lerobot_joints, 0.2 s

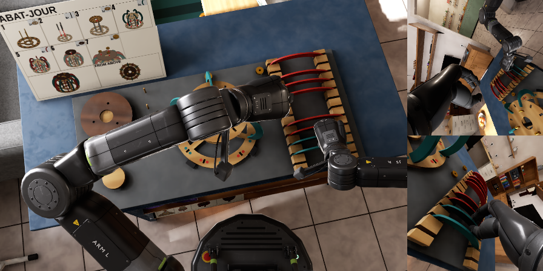R joints 75 41 -106 122 16 -82 77, 439 -154 67, 20 -29 -94, 96 24 13, 0, tips 15 40 124, 24 55 126, 7 55 126, -10 40 63, -21 39 57. L joints 108 48 -70 116 103 -64 -19, 407 73 436, 45 -8 -89, -6 99 -12, 20, tips 15 -29 124, 24 -64 126, 6 -64 125, -10 -40 66, -21 -39 60. Torso joints 323. Base. Camera 138 190 1165, 27 1 -96, 0 -100 -1
{"right_j1.pos": 75.2, "right_j2.pos": 41.4, "right_j3.pos": -105.6, "right_j4.pos": 122.4, "right_j5.pos": 16.5, "right_j6.pos": -81.9, "right_j7.pos": 76.8, "right_grip.pos": 0, "right_thumb_x.pos": 14.9, "right_thumb_y.pos": 39.9, "right_thumb_z.pos": 124.2, "right_index_x.pos": 24.2, "right_index_y.pos": 54.7, "right_index_z.pos": 125.6, "right_middle_x.pos": 6.7, "right_middle_y.pos": 55.0, "right_middle_z.pos": 125.5, "right_ring_x.pos": -9.8, "right_ring_y.pos": 40.1, "right_ring_z.pos": 62.6, "right_little_x.pos": -20.8, "right_little_y.pos": 39.3, "right_little_z.pos": 56.5, "left_j1.pos": 108.1, "left_j2.pos": 48.2, "left_j3.pos": -70.3, "left_j4.pos": 115.6, "left_j5.pos": 102.8, "left_j6.pos": -64.2, "left_j7.pos": -19.1, "left_grip.pos": 21, "left_thumb_x.pos": 14.8, "left_thumb_y.pos": -29.3, "left_thumb_z.pos": 124.1, "left_index_x.pos": 23.9, "left_index_y.pos": -64.0, "left_index_z.pos": 125.6, "left_middle_x.pos": 6.1, "left_middle_y.pos": -64.5, "left_middle_z.pos": 125.3, "left_ring_x.pos": -9.6, "left_ring_y.pos": -40.4, "left_ring_z.pos": 66.4, "left_little_x.pos": -21.1, "left_little_y.pos": -38.8, "left_little_z.pos": 60.0, "t1.pos": 323.3, "forward.pos": 0.0, "left.pos": 0.0, "turn_left.pos": 0.0}

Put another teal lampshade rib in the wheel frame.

{"right_j1.pos": 77.1, "right_j2.pos": 42.0, "right_j3.pos": -103.8, "right_j4.pos": 124.4, "right_j5.pos": 19.3, "right_j6.pos": -83.5, "right_j7.pos": 75.3, "right_grip.pos": 0, "right_thumb_x.pos": 17.4, "right_thumb_y.pos": 56.9, "right_thumb_z.pos": 117.4, "right_index_x.pos": 21.8, "right_index_y.pos": 45.0, "right_index_z.pos": 121.8, "right_middle_x.pos": 5.4, "right_middle_y.pos": 45.9, "right_middle_z.pos": 120.5, "right_ring_x.pos": -9.8, "right_ring_y.pos": 40.2, "right_ring_z.pos": 60.5, "right_little_x.pos": -20.4, "right_little_y.pos": 39.8, "right_little_z.pos": 54.6, "left_j1.pos": 108.1, "left_j2.pos": 48.2, "left_j3.pos": -70.3, "left_j4.pos": 115.6, "left_j5.pos": 102.8, "left_j6.pos": -64.1, "left_j7.pos": -19.1, "left_grip.pos": 21, "left_thumb_x.pos": 14.9, "left_thumb_y.pos": -28.8, "left_thumb_z.pos": 124.1, "left_index_x.pos": 23.9, "left_index_y.pos": -64.0, "left_index_z.pos": 125.6, "left_middle_x.pos": 6.0, "left_middle_y.pos": -63.7, "left_middle_z.pos": 125.3, "left_ring_x.pos": -9.6, "left_ring_y.pos": -40.5, "left_ring_z.pos": 66.4, "left_little_x.pos": -20.8, "left_little_y.pos": -38.7, "left_little_z.pos": 60.0, "t1.pos": 323.3, "forward.pos": 0.1, "left.pos": 0.0, "turn_left.pos": 0.0}
